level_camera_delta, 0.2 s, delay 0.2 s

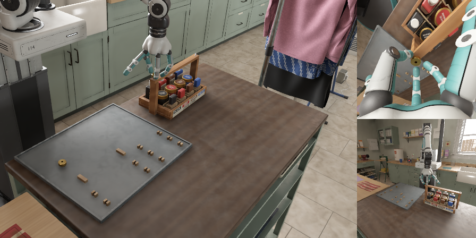R -32 614 1187, 0 100 -1, 69 -1 -72, 34, tips 0 -25 147, 112 -36 129, 15 20 146, -15 20 147, -112 -36 129. Base. Camera 1683, 5 57 82, 100 -9 0

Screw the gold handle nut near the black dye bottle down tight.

R500484501500500500499t500501500i500500499m500500500r500500500l500500500 B500500500
